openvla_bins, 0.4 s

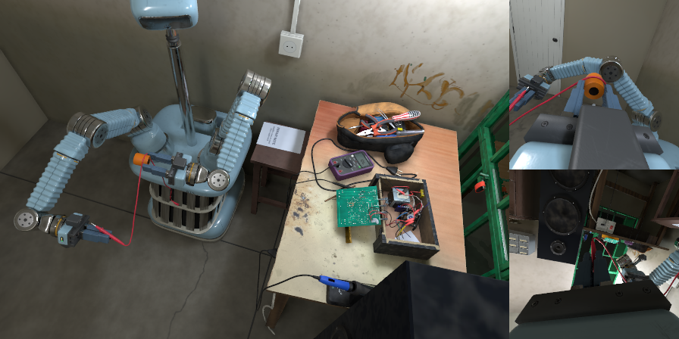R -455 206 1010, 97 25 8, 6 -50 86, 8. L -329 -24 1028, -97 -25 -7, 16 -80 57, 37. Camera 1729, 4 -58 -82

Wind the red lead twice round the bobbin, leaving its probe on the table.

121 121 196 128 128 128 0 134 128 65 128 128 128 74
